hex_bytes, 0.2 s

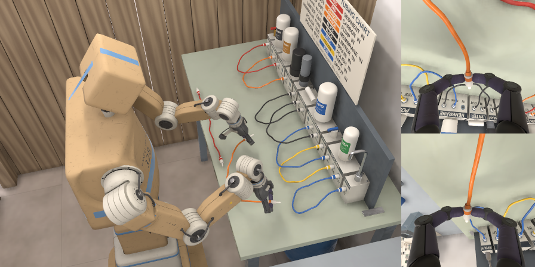R 164 1338 850, 36 93 0, 11 -4 99, 9, tips 0 -14 129, 0 11 130. L 99 1340 1159, 33 93 16, -52 4 85, 9, tips 0 14 129, 0 -12 130. Base. Camera 1428, -5 74 67, 100 7 0

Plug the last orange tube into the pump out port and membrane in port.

81487B7EF7A4818646FFF8008008008008008008017937F18608279B6FFF800800800800800800800800800
